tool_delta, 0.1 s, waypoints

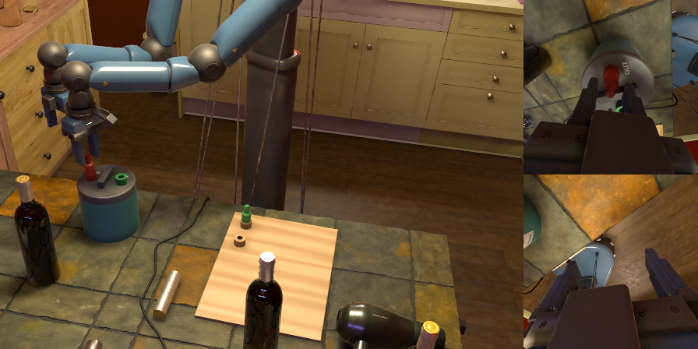R -522 887 1442, 0 100 0, -82 0 57, 94. L -405 849 1247, -1 100 -1, 60 1 80, 36. Base. Camera 1072, 3 58 82, 100 -5 0

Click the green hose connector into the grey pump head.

R500500500 L495504480499499501500 B500500500
